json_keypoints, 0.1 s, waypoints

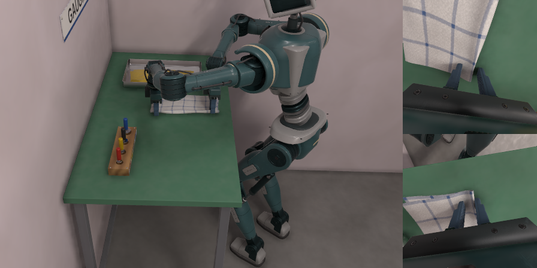R 245 175 17, -6 6 -100, -70 71 9, 22. L 418 346 17, 5 -4 -100, -71 70 -6, 34. Base. Camera -640 1422 1037, 48 -64 -60, -78 -63 5
{"right": {"points": [252.5, 167.6, 136.9, 260.1, 160.0, 15.6, 230.7, 190.1, 19.2]}, "left": {"points": [412.8, 350.6, 136.5, 399.1, 364.4, 15.1, 437.5, 326.8, 18.4]}, "base": [0.0, 0.0, 0.000]}

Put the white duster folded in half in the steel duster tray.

{"right": {"points": [253.7, 166.7, 137.1, 252.8, 167.7, 16.7, 239.0, 181.9, 18.6]}, "left": {"points": [412.3, 350.3, 137.6, 410.7, 352.3, 17.2, 424.9, 338.3, 18.5]}}
